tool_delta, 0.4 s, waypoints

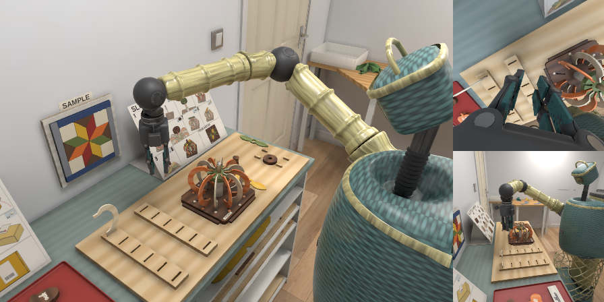R -195 602 846, 1 100 0, 98 -1 19, 28. Camera 803, 1 54 84, 100 -2 0

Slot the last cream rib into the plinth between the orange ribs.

R438396509501500568500
